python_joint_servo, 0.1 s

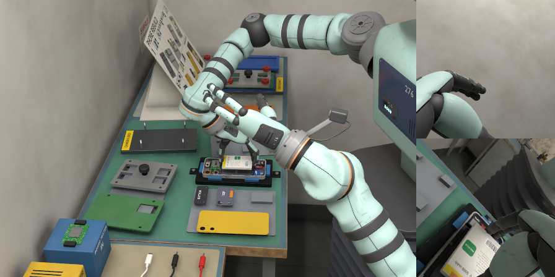R joints 68 66 -78 96 150 -107 -88, 382 -267 43, 0 0 -100, -94 33 0, 74, tips 13 -2 105, 17 84 105, 4 85 105. L joints 36 43 -4 126 59 -28 97, 483 127 452, 16 -97 17, -89 -22 -39, 81, tips 13 10 103, 18 -89 104, 3 -89 105. Torso joints 255. Base. Camera 684 901 872, -16 -83 -53, -98 22 -4
right.servo_j([1.188, 1.146, -1.369, 1.668, 2.611, -1.862, -1.538])
right.gripper.move(0.074)
right.move_thumb(0.013, -0.002, 0.105)
right.move_index(0.017, 0.084, 0.105)
right.move_middle(0.004, 0.085, 0.105)
left.servo_j([0.630, 0.747, -0.061, 2.204, 1.028, -0.494, 1.695])
left.gripper.move(0.081)
left.move_thumb(0.013, 0.010, 0.103)
left.move_index(0.018, -0.089, 0.104)
left.move_middle(0.003, -0.089, 0.105)
torso.move(0.255)
base.move(0.000, 0.000, 0.000)

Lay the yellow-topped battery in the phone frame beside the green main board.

right.servo_j([1.187, 1.140, -1.372, 1.661, 2.611, -1.866, -1.540])
right.gripper.move(0.059)
right.move_thumb(0.013, 0.012, 0.106)
right.move_index(0.018, 0.074, 0.107)
right.move_middle(0.004, 0.081, 0.105)
